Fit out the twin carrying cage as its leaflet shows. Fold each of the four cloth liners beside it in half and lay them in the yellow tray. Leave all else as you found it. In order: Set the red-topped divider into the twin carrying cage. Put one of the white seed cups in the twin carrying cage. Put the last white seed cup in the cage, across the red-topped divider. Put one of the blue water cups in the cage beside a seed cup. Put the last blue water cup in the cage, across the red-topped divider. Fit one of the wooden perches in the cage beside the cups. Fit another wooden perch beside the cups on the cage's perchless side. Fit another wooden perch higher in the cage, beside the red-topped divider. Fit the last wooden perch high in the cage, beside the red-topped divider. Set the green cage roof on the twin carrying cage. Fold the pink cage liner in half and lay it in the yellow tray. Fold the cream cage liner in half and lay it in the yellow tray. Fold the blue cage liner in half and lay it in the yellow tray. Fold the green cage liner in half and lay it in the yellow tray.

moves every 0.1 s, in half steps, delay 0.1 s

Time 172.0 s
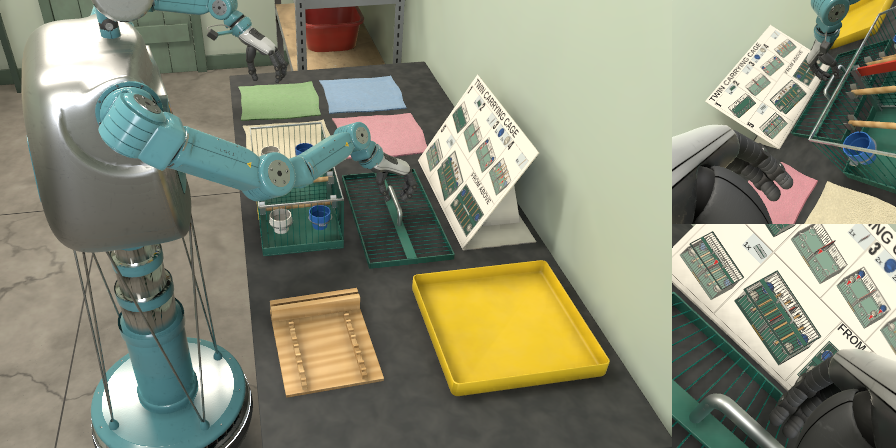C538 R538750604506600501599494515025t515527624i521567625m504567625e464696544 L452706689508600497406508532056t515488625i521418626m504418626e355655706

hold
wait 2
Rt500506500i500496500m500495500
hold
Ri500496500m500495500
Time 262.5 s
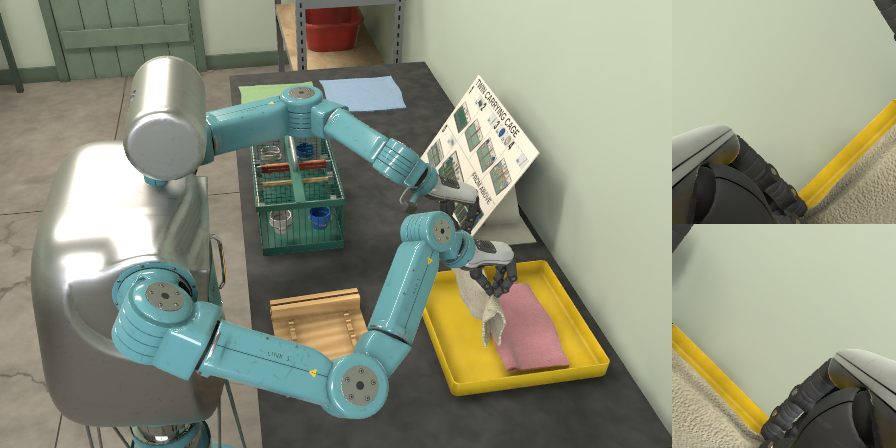C538 R573713477524597505595476520000t516537624i522551626m504546624e505703411 L565713521524597503403524490000t516465625i522449626m503451626e483674573

Re514518503 L500500500e507516504
R500502500e510514502 L500502500e506514503
Re507510502 L500502500e504510502
hold
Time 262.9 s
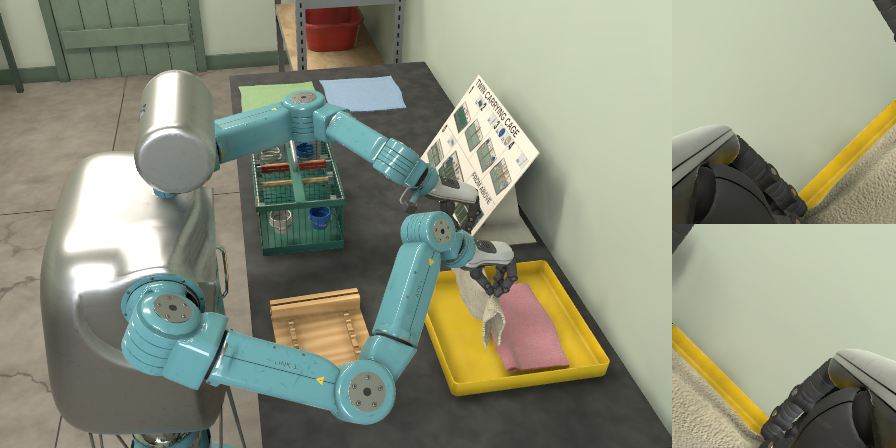C538 R572713477523597505595476520000t516537624i522551626m504546624e508707412 L565713521524597503403524490000t516465625i522449626m503451626e484677574

hold
hold
hold
hold
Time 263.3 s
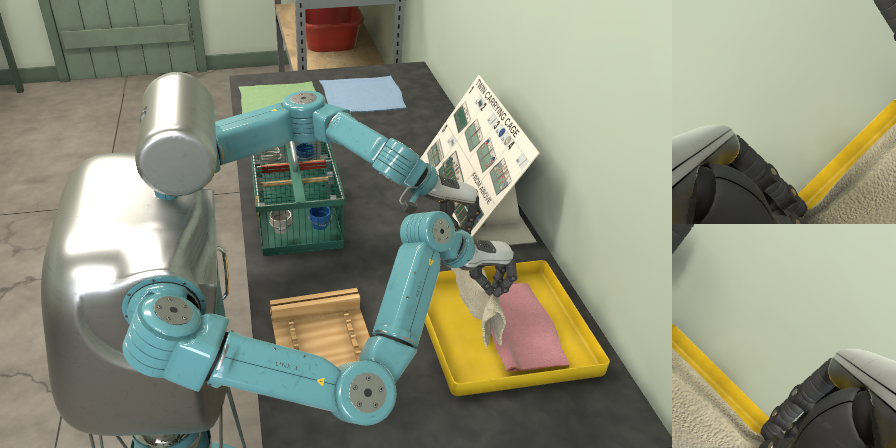C538 R572713477523597505595476520000t516537624i522551626m504546624e508707412 L565713521524597503403524490000t516465625i522449626m503451626e484677574

hold
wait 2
R510504502500500497500 L510502502500500497500
R523506503502500493500 L523506503502500493500
R542512507502500487500 L542512510502500487500
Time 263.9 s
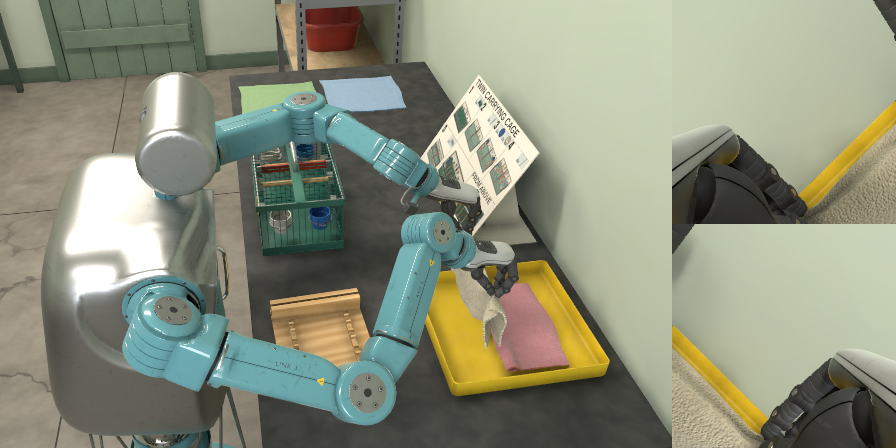C538 R575714477526597505594474520000t516537624i522551626m504546624e508707412 L568714521526597503404526490000t516465625i522449626m503451626e484677574

R559516510503502483500 L559516513502500482500
R572518515505502479500 L572518515502500479500
R577520515505502476500 L577518515502500476500
R577520515503500475500i496476488 L579520516502500473500e515526469
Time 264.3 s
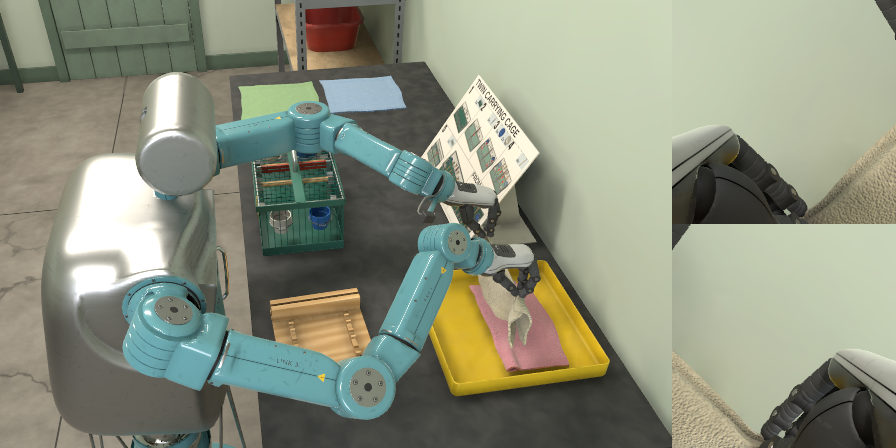C538 R589717480539592508590461518000t516537624i522551626m504546624e508708416 L582717524539592504408539490000t516465625i522449626m503451626e487683569

R577520515505502476500 L579522516502500473500e516526465
R580518515506502475500 L579520516502500476500
R580520515506502475500 L579520516502500476500
R570522513503500477500t504536482i496476487 L573522513502498476500
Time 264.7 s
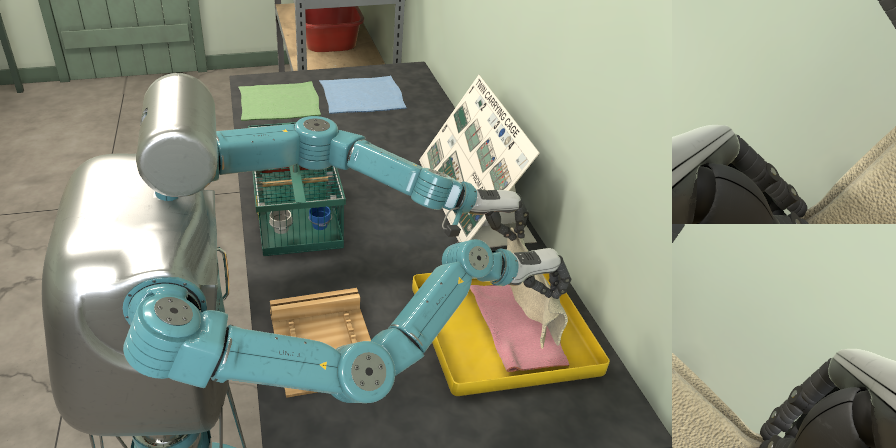C538 R606721483554584510582446515000t516537624i522551626m504546624e508707425 L599721527554584506416554491000t516464625i522449626m503451626e490688560

R559526510502500482500 L561526511501498480500
R541528508m502490494 L541530508500500489500
R524530505502500496500e499476537 L524530505
R507526502e498488516 L510528502
